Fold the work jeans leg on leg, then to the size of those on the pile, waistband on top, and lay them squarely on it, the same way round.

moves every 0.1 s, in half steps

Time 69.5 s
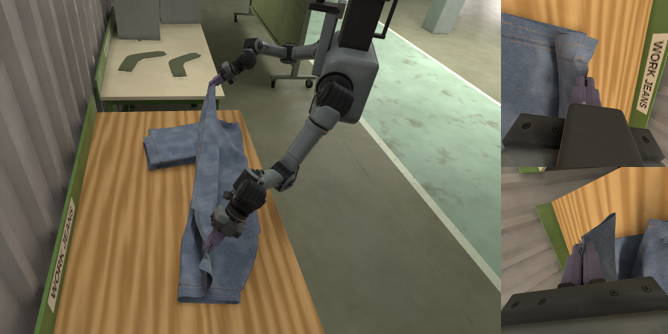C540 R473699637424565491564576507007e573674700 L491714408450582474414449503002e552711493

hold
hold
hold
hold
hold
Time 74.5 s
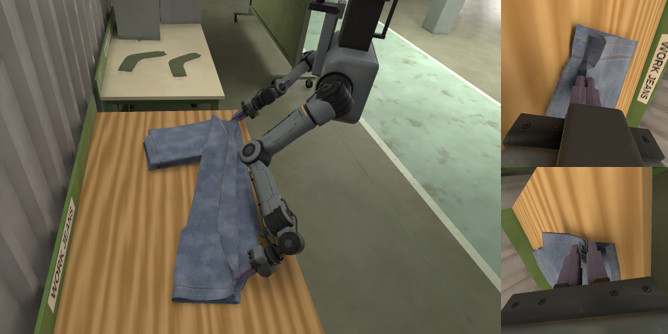C540 R505745636426567492566574507014e604682705 L515747405428567482432427502009e526694498

hold
hold
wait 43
R498498500500500500513 L500500500500500500513
R496494499 L496496499
R492490499500500500526 L492492501500500500526
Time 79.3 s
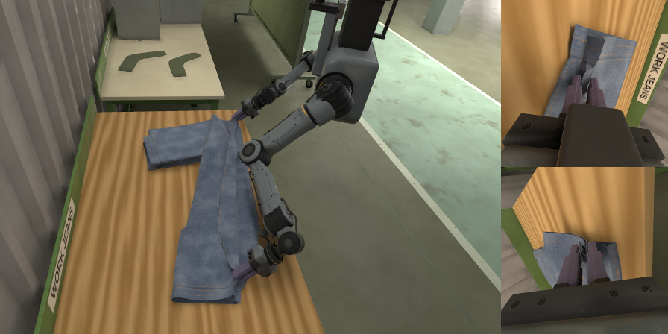C540 R505744636426567492566574507014e604682705 L515747405428567482432427502013e526693498

R490490501 L490490501
R490490499 L492490501
R492490499 L492490499
R494490499 L494490499
R500492500 L500492502
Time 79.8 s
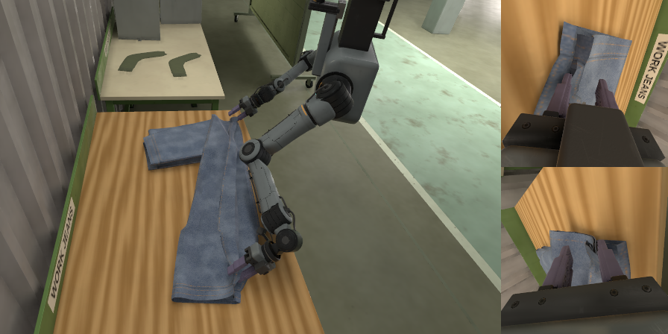C540 R503741636426567492566575507040e603681705 L513744405428567482432427502039e526693499

R512488502 L512488504
R528478502 L527478508
R542466506 L541466510
R551454508 L551456514
R548456505 L547456513
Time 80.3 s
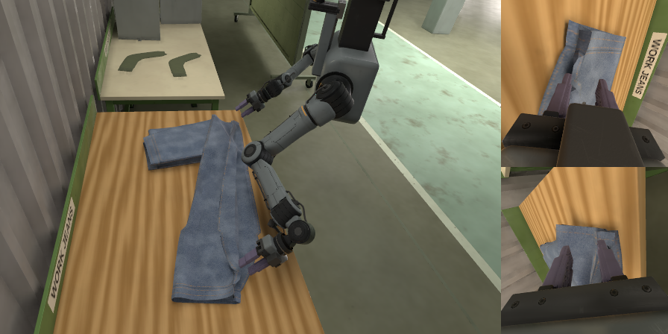C540 R513732637426567492566574507040e607674709 L523735407428567482432427502039e528696501

R526476502 L525476506
hold
hold
hold
hold
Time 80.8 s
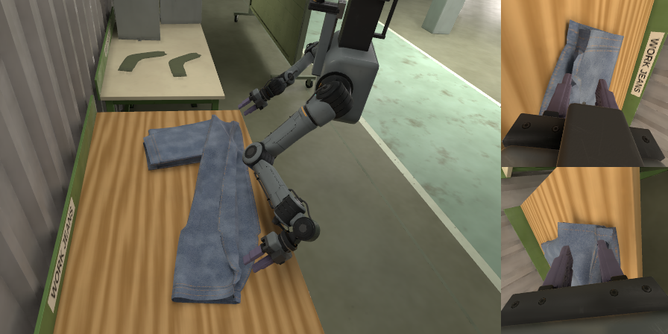C540 R515731637426567492566574507040e609671711 L524733408428567482432427502039e529697500

hold
L502500500
hold
hold
L500502498
hold
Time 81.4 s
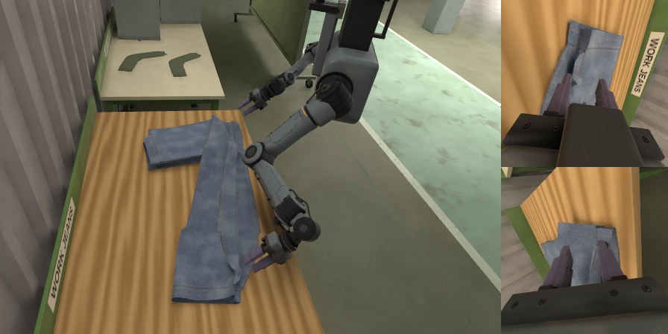C540 R515731637426567492566574507040e609671711 L525733408428567482432427502039e529697500

L500500500
R500494500e496490501 L500494500
R500484500e496478501 L500482500e500482500
R500470500e498468502 L500470500e498470500
R500460500e500460502 L500460500e500464500
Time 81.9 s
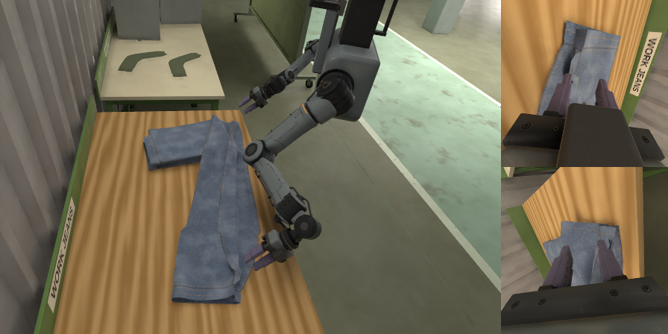C540 R515727637426567492566574507040e609667711 L525730408428567482432427502039e529694500

R500450500e500454502 L500450500e502462500
R500450500e500454502 L500450500e502460500
R500458500e500458500 L500458500e500460500
R500460500e500460500 L500462500e500460500
R500460500e500460500 L500462500e500460500
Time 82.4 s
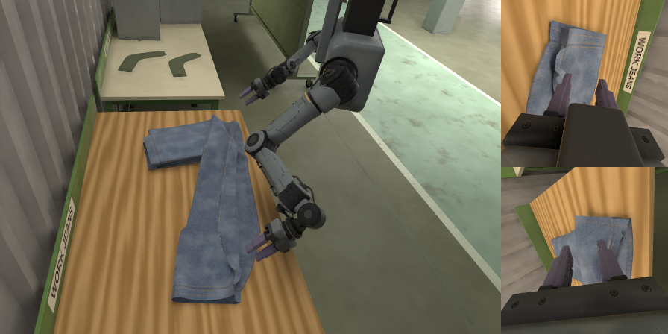C540 R515714637426567492566574507040e608655712 L525717408428567482432427502039e530683500

R500460500e500460500 L500460500e500458500
R500460502e500458500 L500458500e500458500
R500458500e500458500 L500458500e500458500
R500460500e500458500 L500460500e500458500
R500460500e500458500 L500460500e500458500
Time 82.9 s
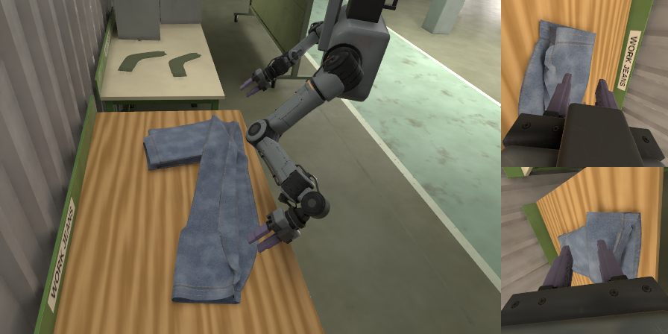C540 R515704637426567492566574507040e608643712 L525707408428567482432427502039e530671500

R500460500e500460500 L500460500e498458500
R500466500e500464498 L500468500e498458500
R500480500e503474496 L500480500e498464500
L500492500e498482500
Le500498500
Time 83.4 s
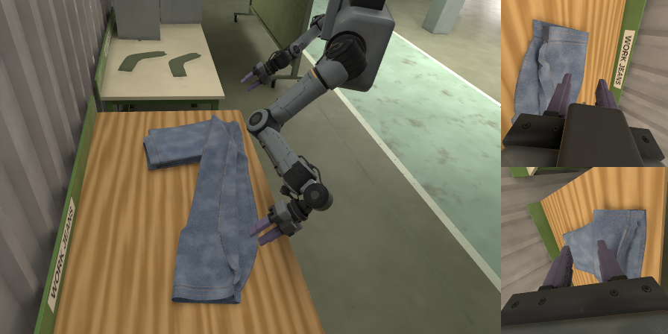C540 R515696637426567492566574507040e609635711 L525699408428567482432427502039e529662500

hold
hold
hold
B500500502
B500500511
B500500527
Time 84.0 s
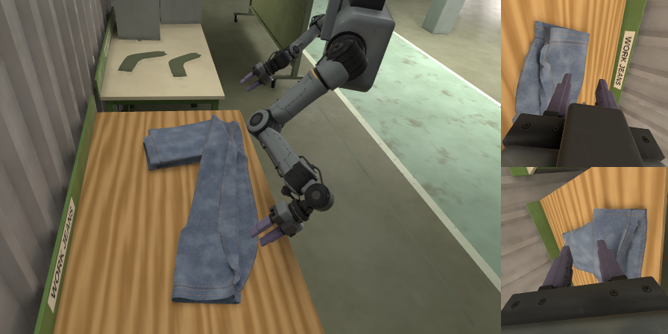C540 R514696636426567491566574508040e607636711 L527699407428567481432427501039e530662499

B500500543
B500500555
B500500563
B500500567
B500500567
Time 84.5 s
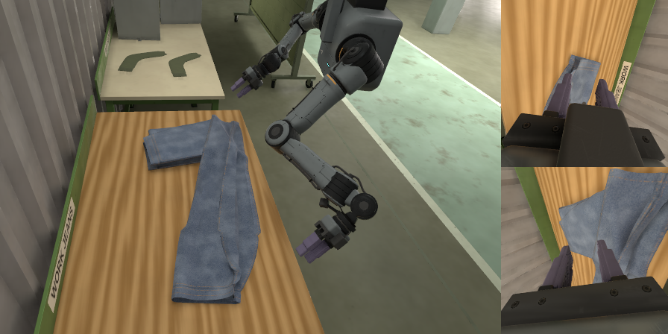C540 R502696615430567476563574522040e577636708 L563698393433566466434427487039e547662484

B500500561
B500500551
B500500538
B500500522
hold
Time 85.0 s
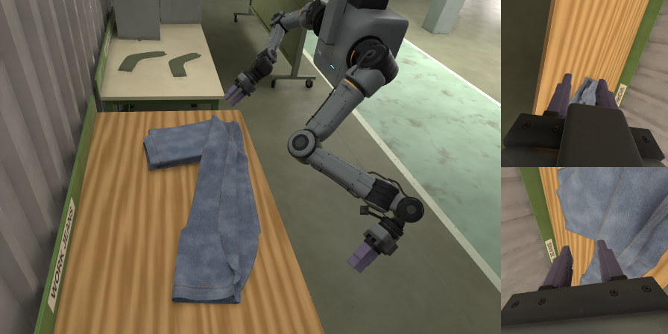C540 R496696596435567464558574532040e554636700 L594698388440566456437426476039e563662475

hold
R501506492501502496503 L486504512503502496503 B500500500
R503510482503504492505 L470510524503504492505
R502512476503504490500 L461514533503504490500
R502514474504504488509 L454514536505504491509
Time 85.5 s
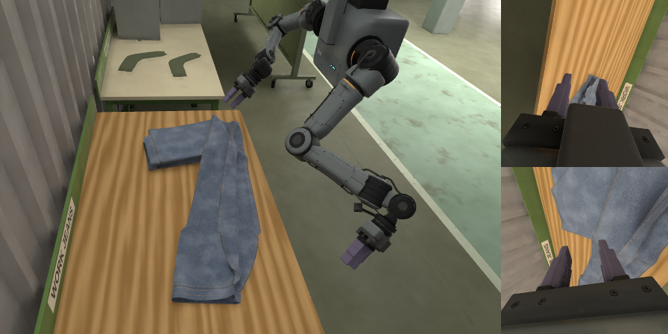C540 R497698592437570466562571532045e552640697 L590700392442570458433430475045e561664482

R504518470504506486500 L452516539506504489500
R505520468504506486504 L447516543506506489504
R505522466504506484500 L440518548508506487500
R506522462506508485505 L438520551508506485505
R506524460507508483500 L435522553506508485500
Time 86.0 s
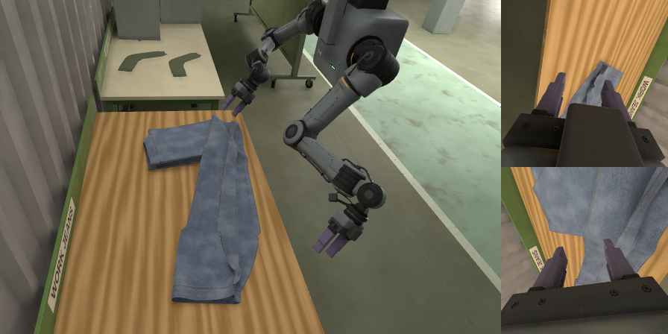C540 R498702584445578472572562531058e545654682 L576704403449579465424440474057e564671504

R506524462507508483500 L438520549506508487500
R505516479 L461512531505504493500e545524539
R503506492503502496500 L488504510e529516506
L500500502500500500500e518510490
Le518510487
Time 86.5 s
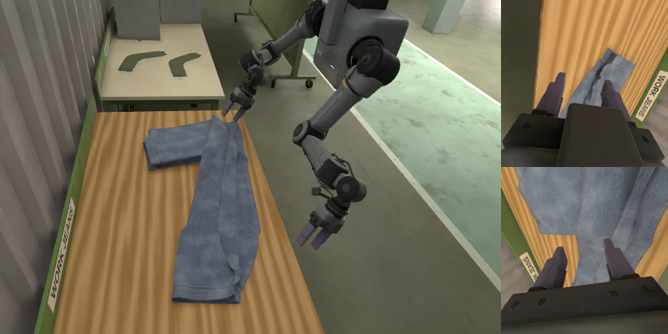C540 R499706578451584477579554530058e542664668 L566708412455584470419447475057e574677514

Le520510485
Le523512483
Le523512481
Le526512478
R501504494501502496504 L489504508502502498504
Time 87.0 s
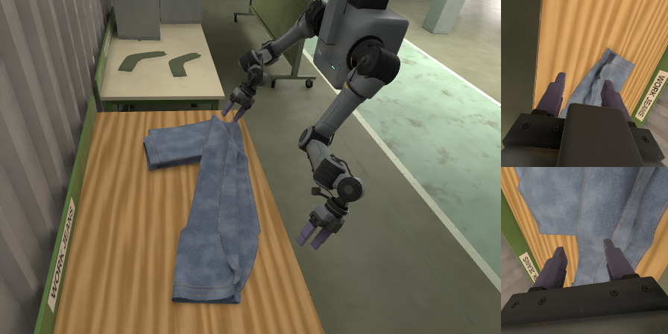C540 R499706578451584477579554530058e542664668 L566708412455584470419447475057e580680509

R503512478501504492500e471502461 L470510524505504493500
R505514466502504488509e421462458 L454514538506504489509e556520514
R503518464504506484500e388426453 L443516546506506487500
R501524466507508483509e396422440 L431518554508508485514
R506526460507510481500e421438430 L426522560509508483500
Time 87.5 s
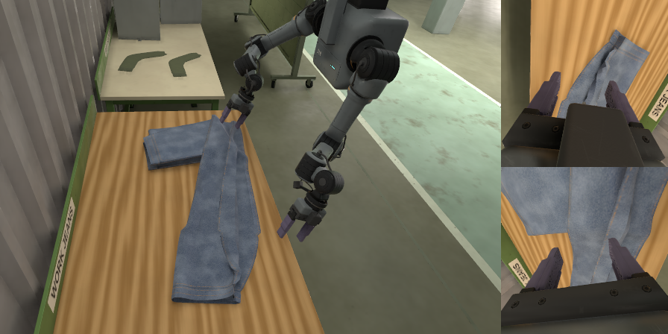C540 R500711569460590482586544527072e523652655 L552712423463590477412458477071e597685510

R510526457507510479505e444456427 L428524560509508483505
R506522456507508481500e460470427 L426520560511508483500
R505522454507508481504e472478431 L424520560511508483505
R509522455505508481500e479480434 L429520558510508485500
R508520457505508482504e483480439 L431518558510508485504
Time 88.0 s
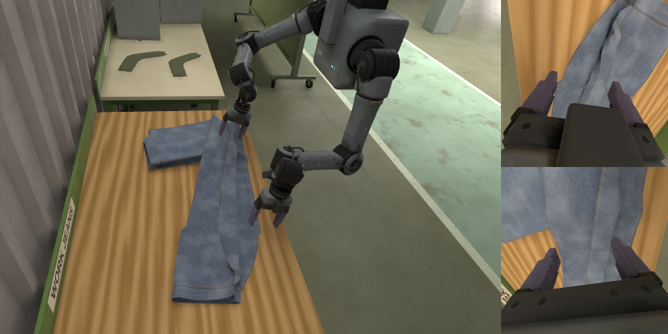C540 R502717557476597491594526521081e512644636 L532718439478597487405476480081e608685493

R508520461505508482500e485478439 L431516556508508485500
R508520461505508482504e488478442 L434514549508508487503
R506518462504506484500e492480444 L438514547508508487500
R505518464504506484503e494480447 L443514546508506487503
R505516468504506486500e495478449 L447512541508506489500
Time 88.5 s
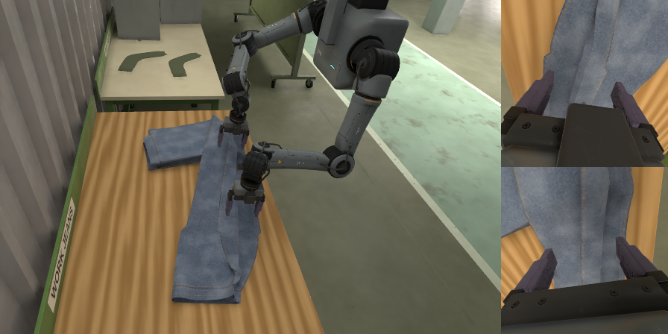C540 R504723547491600497598510515092e509638620 L516724454492600495401491485091e596681485

R504514470504506488500e497476453 L450510539507504491500
R506512477503504490500e500484460 L457510534505504491500
R503510478503504490500e503490466 L465510529503504492500
R502508484e504494476 L477506521503504494500
hold
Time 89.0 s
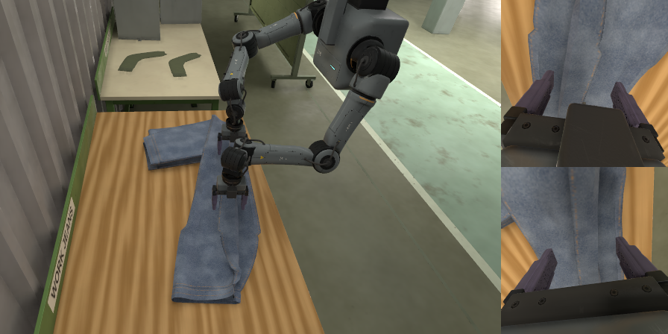C540 R505726540500600500599500511092e509634609 L505726462500600500401500489091e584678487

hold
hold
R500500498500500498500
R499506494501500496500 L498506498500500498500
R498512488499500494500e503494482 L496514497501500494500
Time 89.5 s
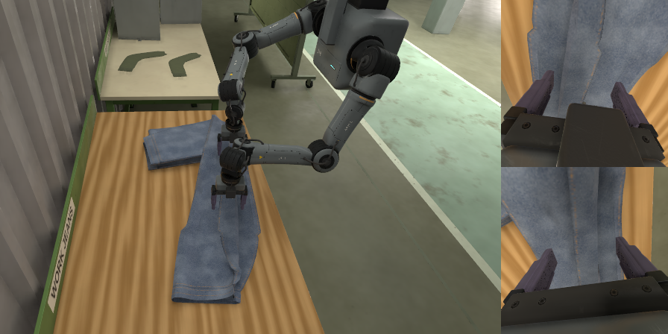C540 R505727540501600500599499511092e510634608 L505727462501600500401501490091e583678487

R498520486499500490500e504488472 L494520497501498490500
R496522483502500488500 L495522495502498488500
R499526482502500488500 L495526495502500486500
R500530484502500486500 L499530496500502486500
R500534488502500486500 L498532498500500486500
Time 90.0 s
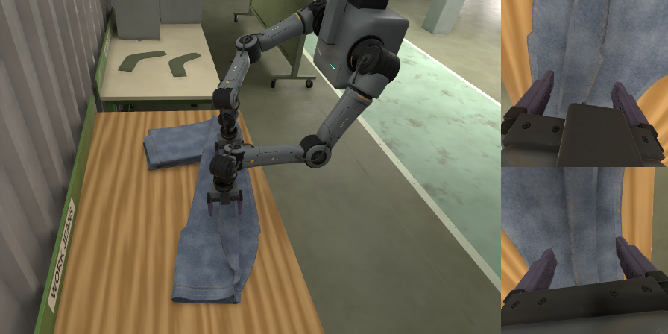C540 R504734535512599502599487511092e514635598 L503734461513599501401513489091e575675489

R501534490502500486500 L500532498502500486500
R503534494499500490500 L500534498501500490500
R502534498499500494500 L502534500501500494500
R502534502 L502534502
R502532498 L504532501
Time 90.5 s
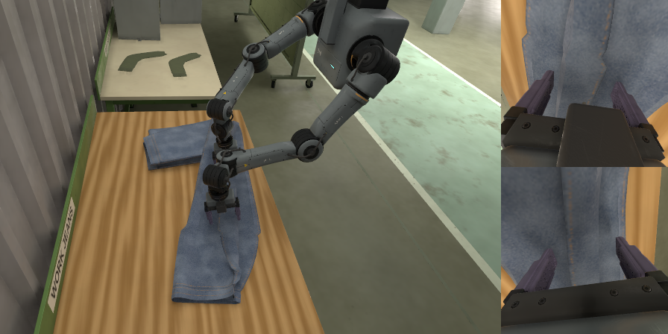C540 R505743534521598502597479511092e521639588 L504743461521598503403521489091e568672492

R502528498 L504526499
R506522501 L504522501
R514512502 L516512502
R523504506 L530504504
R530500504 L540502504
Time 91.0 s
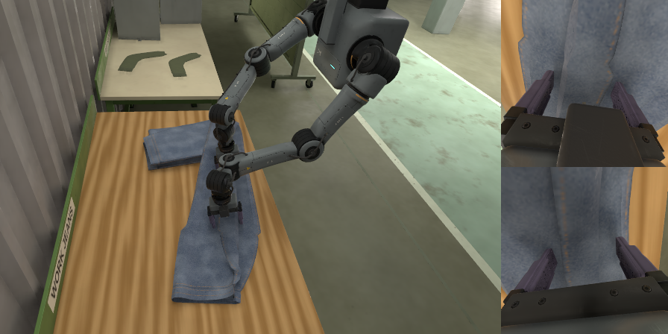C540 R508748534521598502597479511092e523642588 L507748461521598503403521489091e571674494

R532500503 L540500504
R530500502 L538500504
R530500502 L536500503
R530500504 L536502505
R530500504 L538502506
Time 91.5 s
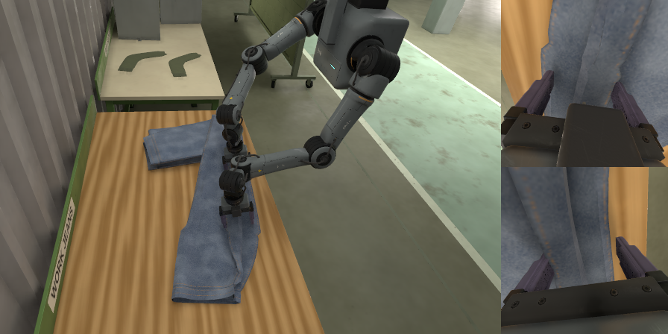C540 R516748535520598502597479511092e520644594 L518748463520598502403520489091e583679492

R530500504 L538500504
R528500502 L536500503
R518502501 L522500501
hold
hold
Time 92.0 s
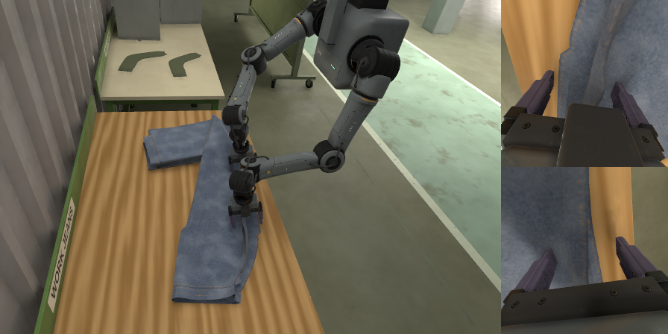C540 R522748536521598502597479511092e520645597 L525748463520598502403521489091e590681491

hold
hold
hold
hold
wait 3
R500484502500498500500 L502490500
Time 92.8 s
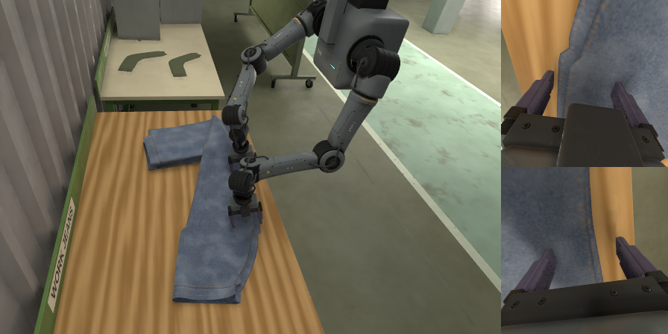C540 R521748536521598502597479511092e520645597 L525748463521598503403521489091e590681491

R500470502500496502500 L504478501500500502500
R499464504499496504500 L504470501
R501462506502494502500e480476511 L506466501500500502500
R499460508500492502500 L504462501499500504500
R499462508499492504500 L502456498499500504500
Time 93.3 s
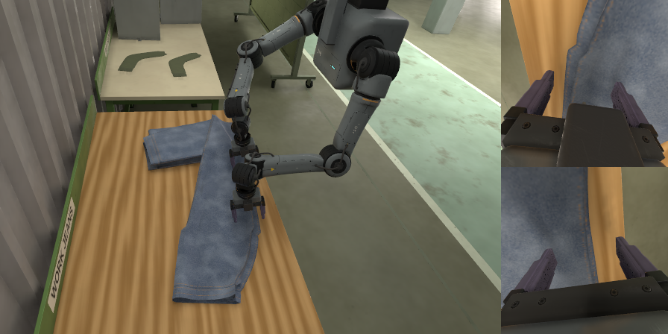C540 R521738537518598503597482516092e515640601 L526739464518598502402518489091e595681485

R498468512499490504500e482476515 L502454498499500506500
R498472512495486503500e478466515 L500454498501500508500
R495476518495482503500 L498454498501500508500e520498491
R492474525495482505500 L496456497499500508500e521502497
R491474531493480505500 L498460498499500508500e517502496
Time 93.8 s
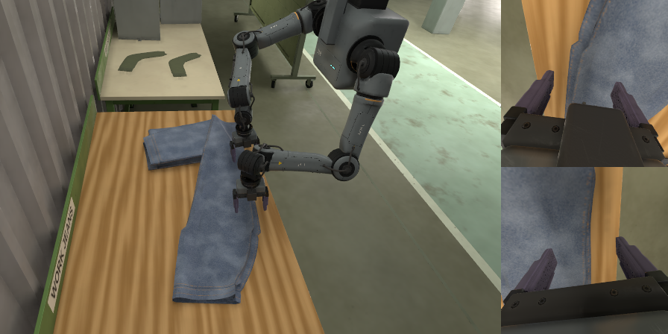C540 R520730541513599501595487530092e509633608 L525726463511599501401511489091e601680480

R491474535493480505500 L499462496499500508500e514502500
R488474539493480507500 L499468496499500508500e513504508
R487476545493478507500 L500476498e509504509
R484478552493476507500 L500486500502500502500
R484480556493476505500 L498496500
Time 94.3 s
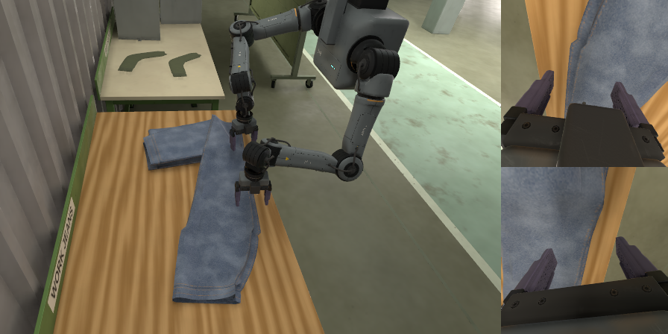C540 R517723553507600496587496550092e505627623 L525719462505600501401505489091e604681481

R483482558493478507500
R485484560493478507500
R485488562493476507500
R483490562491474507500
R483494562491476507500e510478582
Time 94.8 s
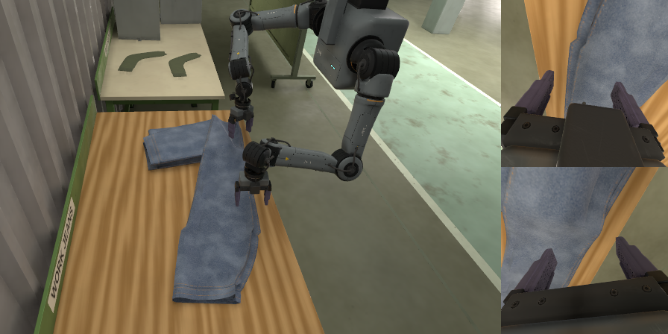C540 R513719568502600491575504566092e504622645 L525719462505600501401505489091e604681481

R483498560491476509500
R483500560489476508500
R485500562487478508495
R482500566485478508500
R482500568485478508492
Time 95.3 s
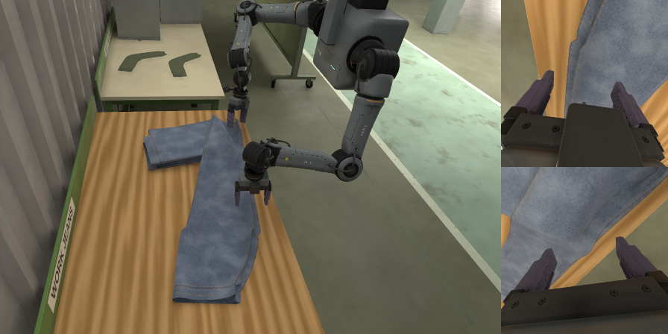C540 R508719587497598478555520581092e512618669 L525719462505600501401505489091e604681481

R482502568485478508500
R484502568485478508489
R482500568487478508500e558480573
R482500568486478510497e556480561
R482502566486480510500
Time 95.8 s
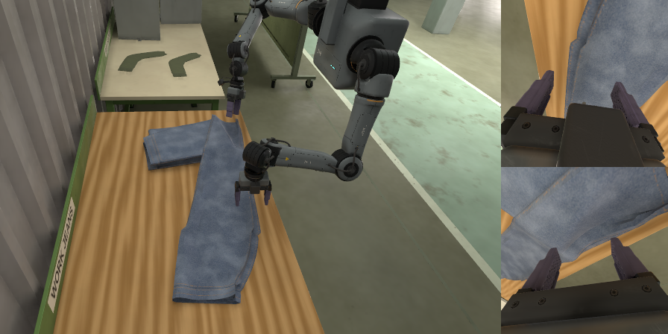C540 R503719604496594466537533587078e528614690 L525719462505600501401505489091e604681481

R484502564487480508500
R487502563487480506500
R485502558487480508496
R486504555485482506500
R488508553485484504500
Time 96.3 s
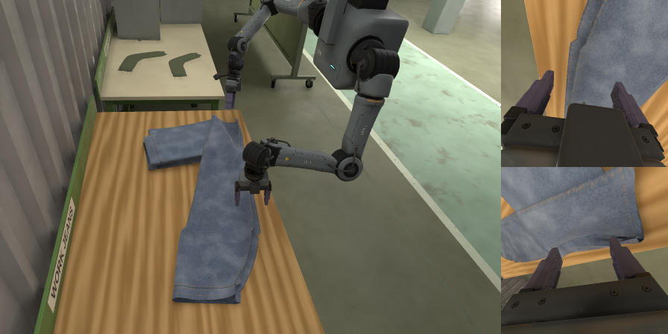C540 R499719623497587452516548586074e540612700 L525719462505600501401505489091e604681481

R490514551485488504500
R491518547486488502500
R491524545488488502500
R490526543487490504497
R492528541488490502500
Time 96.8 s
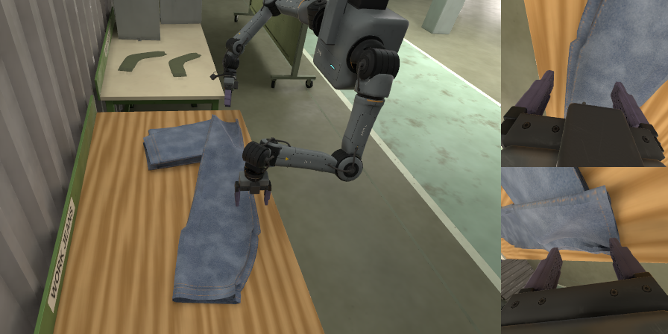C540 R496725636501580440504560580074e543613702 L525719462505600501401505489091e604681481

R494530538490490502500
R493530533490490502500
R495530534490492502500
R495528532492492501500
R496526528492492501500
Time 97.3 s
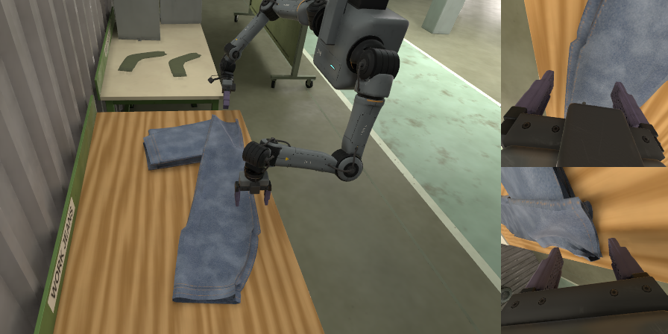C540 R494733646506574433496567574071e539619698 L525719462505600501401505489091e604681481

R494524523491494503500
R497520520494496501500
R498512512498496502500
hold
R498500502500500500500
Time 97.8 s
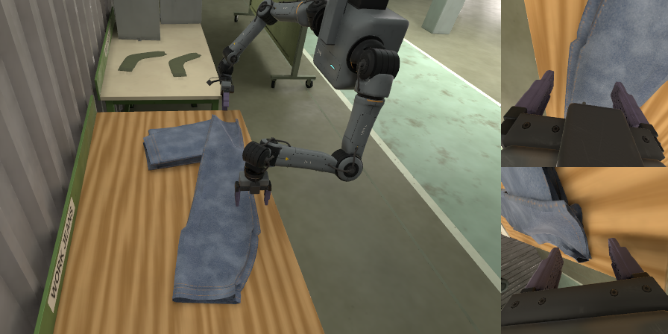C540 R494737650508571430492571570071e537623696 L525719462505600501401505489091e604681481

hold
R500500500
R500500498
R501504490504500501500
R503506482508500501500e490490497
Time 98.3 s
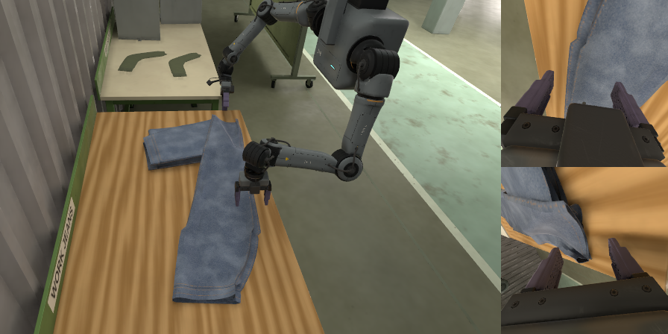C540 R494738649508571430492570571071e537622695 L525719462505600501401505489091e604681481

R502510476510500501500e489490494
R500514472514500502503e493498495
R505518468516500500500e491500493
R503518468516500500504
R500518472516500502500
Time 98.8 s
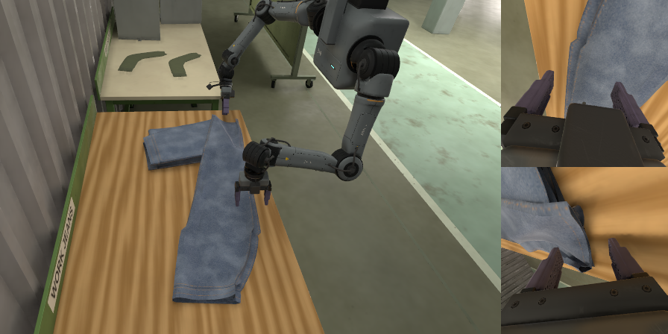C540 R494742642507580440491560579071e534621693 L525719462505600501401505489091e604681481

R500518474516500502500
R502520474514500502500
R501520478514500502500
R503518482512500502500
R500514486508500501500
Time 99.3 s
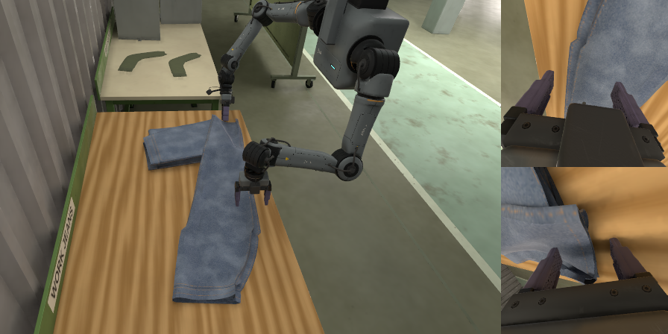C540 R494747635505587451490549587075e530623690 L525719462505600501401505489091e604681481

R502508486
R504506476502500500500
R505504468
R503504464496500499492
R504504472
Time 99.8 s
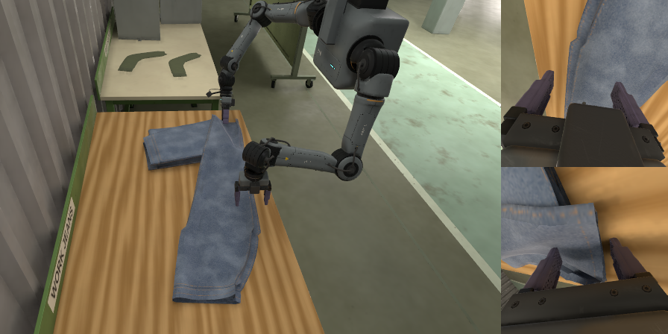C540 R495747631505589455490545589076e528624688 L525719462505600501401505489091e604681481

R503504480496500499483
R504504486
R501504494498500500492
R498504500
R498504500500500502490
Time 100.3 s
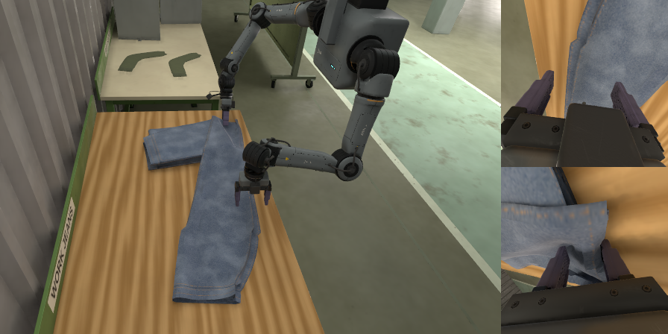C540 R495748628506588454490547588051e528625687 L525719462505600501401505489091e604681481

R500504498
R500504498500500500493
R500504498
R500504498500500500490
R500506498
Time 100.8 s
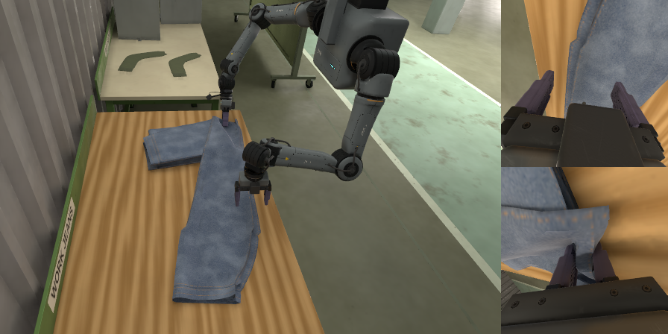C540 R495749627505588453490547588024e527626686 L525719462505600501401505489091e604681481

R502506498500500500493
R502506498
R502506498500500498491
R502506498
R500508498500500500493
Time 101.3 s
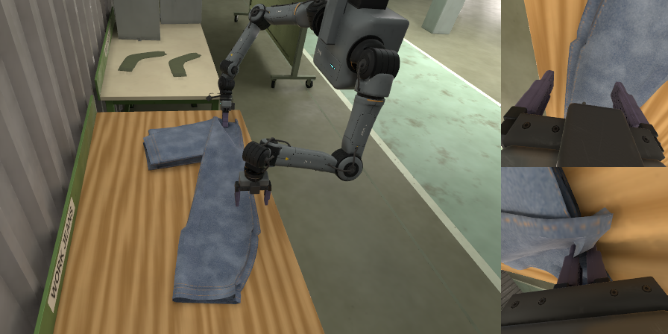C540 R495750626505588453490547588014e527626685 L525719462505600501401505489091e604681481

R503508496500500500493
R503508496502500500494
R503510496502500500494
R503510496500500500494
hold
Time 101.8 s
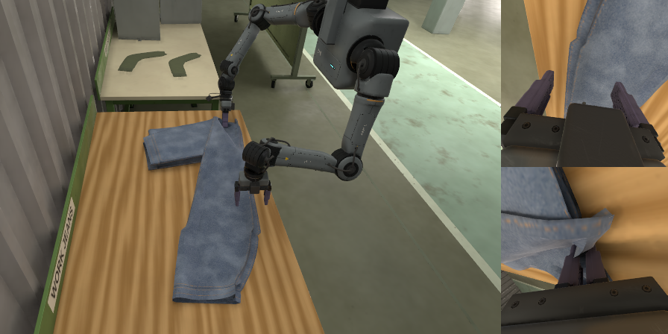C540 R495750626505588453490547587012e527627685 L525719462505600501401505489091e604681481

hold
hold
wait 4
R503498496
R503486494
R503474494
